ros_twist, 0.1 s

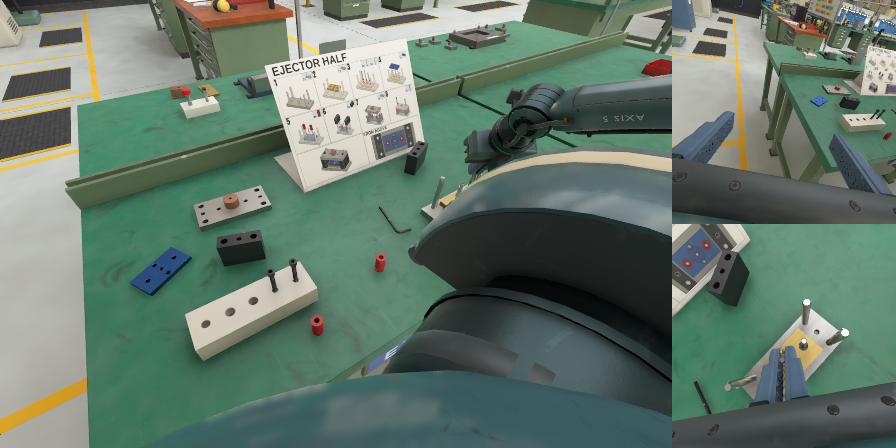R 252 -662 117, 36 -38 -85, -74 -68 -1, 5. L 278 390 265, 79 -53 -32, -56 -83 0, 110. Base. Head -46 45. Camera 86 -58 497, 49 -50 -71, -72 -70 0

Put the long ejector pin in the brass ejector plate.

right_twist: {linear: {x: -0.001, y: 0.000, z: -0.009}, angular: {x: 0.00, y: 0.00, z: 0.00}}
right_gripper: {position: 0.000}
left_twist: {linear: {x: 0.000, y: 0.000, z: 0.000}, angular: {x: 0.00, y: 0.00, z: 0.00}}
left_gripper: {position: 0.110}
cmd_vel: {linear: {x: 0.000, y: 0.000}, angular: {z: 0.00}}
head: {pan: 0.00, tilt: 0.00}
